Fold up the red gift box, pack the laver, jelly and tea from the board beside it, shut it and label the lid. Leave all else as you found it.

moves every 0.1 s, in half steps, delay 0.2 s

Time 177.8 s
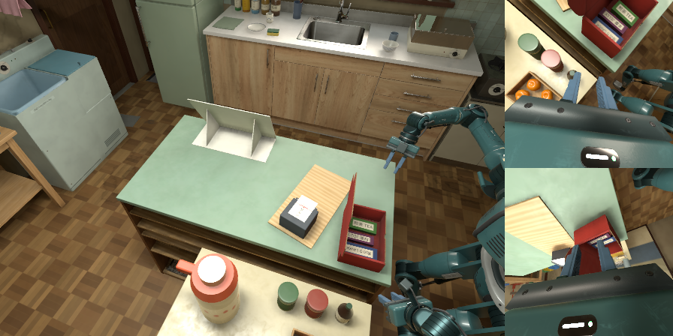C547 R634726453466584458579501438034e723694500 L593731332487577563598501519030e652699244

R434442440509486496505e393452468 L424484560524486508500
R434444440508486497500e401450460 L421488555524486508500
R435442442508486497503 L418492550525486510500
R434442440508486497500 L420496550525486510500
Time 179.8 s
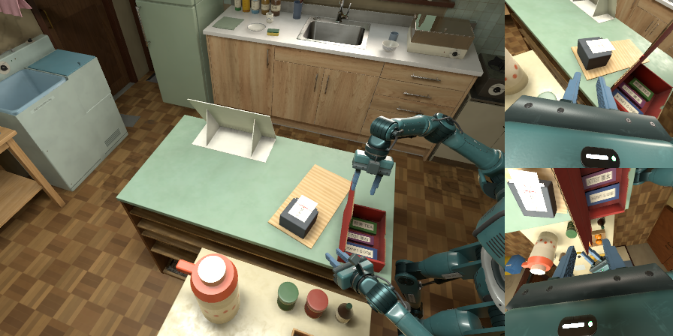C547 R584693401489594467596501470050e655667449 L559726364466546582592501538030e629706263

R487544502497502492493
R488550501498500494500
R491550501499500496484
R497544499
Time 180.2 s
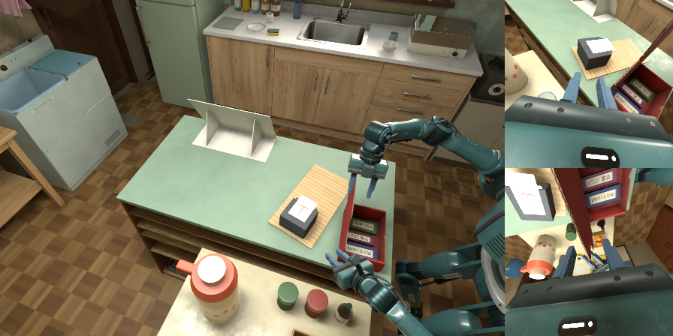C547 R582700401492594466595497470047e653671448 L559726364466546582592501538030e629706263

R502538499500500500483 L501500502
R500528500 L507502510498500497500
R500518500500500500478 L513504520497500495500
R500508500 L522504522497500492500
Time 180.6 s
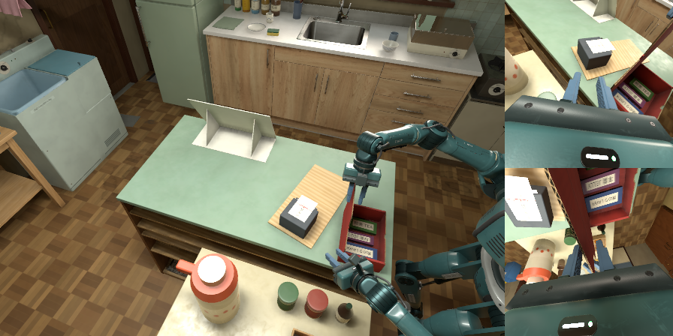C547 R582709401494594466595495470022e652675449 L559726364466546582592501538030e629706263

L531502518497502492503
L541500511499504496500
L548500511504510499510
L543500517507518500500
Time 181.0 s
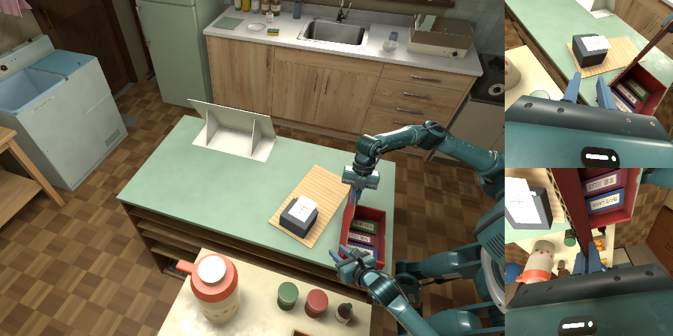C547 R582712401494594466595495470002e652677450 L564727368468550581592497538032e628705264

L533500524510526501512
L520500527511532502500
L516498532513536501511
L512498533512536499500
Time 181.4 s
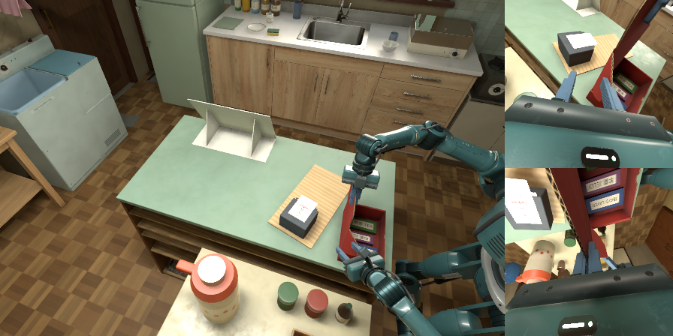C547 R582712401494594466595495470002e652677450 L572727370478546586596496527050e629707263

L512496533512536499503
L511496536513534498500
L515494541515534497500
R499500498 L516494542516532499500
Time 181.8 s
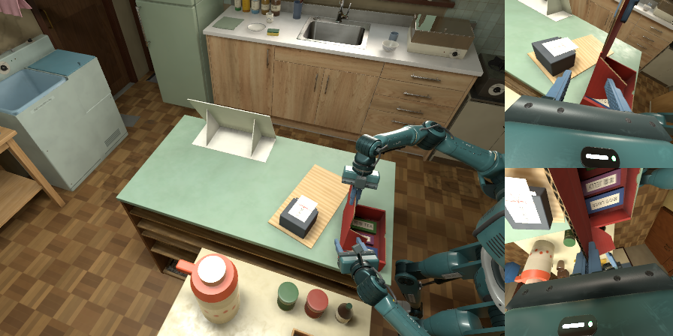C547 R582712401494594466595495470002e652677450 L574726377501539592600495501063e624714271

L515494541516526499488
L511494536513518498500
L509496528512512497475
L505496523512506497500
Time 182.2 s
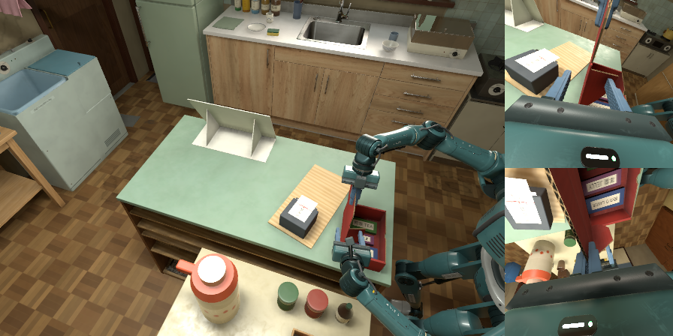C547 R582712401494594466595495470002e652677450 L578725385524529593597495477061e620719283

L502496521509504496476
L498496518508502497500
L497496514506500498500
hold
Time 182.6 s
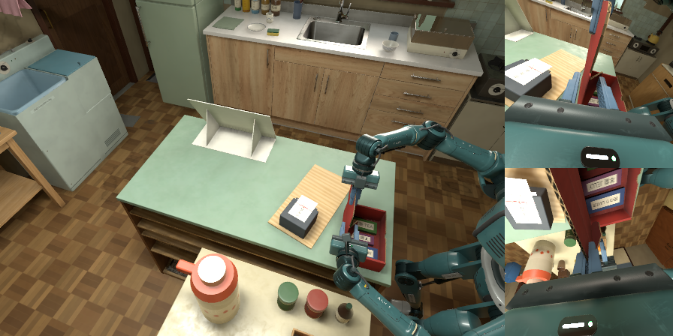C547 R582712401494594466595495470002e652677450 L579725390531521593595495470028e618722289

L499500503
L498502501500500500491
hold
L497502499500498500500
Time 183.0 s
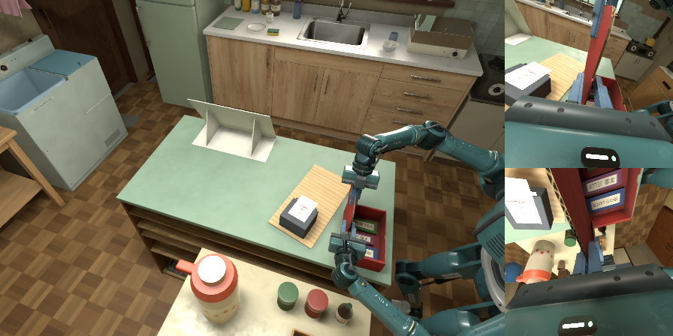C547 R581712401494594466595496470002e652677450 L579724391531518593595495469020e618723290

hold
hold
hold
R502500499499500498523 L498502501500500500489
